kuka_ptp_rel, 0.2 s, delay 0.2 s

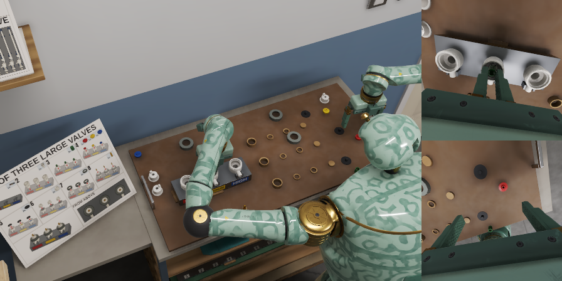R joints 136 44 -99 120 -102 108 -130, 444 -167 144, 1 0 -100, -17 -99 0, 110. L joints 110 72 -80 111 139 -131 84, 488 388 101, 3 9 -100, -6 -99 -9, 15. Torso joints 175. Base. Camera -325 751 1348, 58 -25 -78, -40 -92 1

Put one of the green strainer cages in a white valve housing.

L: PTP_REL {A1 0.07, A2 0.10, A3 0.01, A4 0.02, A5 0.10, A6 -0.09, A7 -0.01}
L: GRIP(25.0)
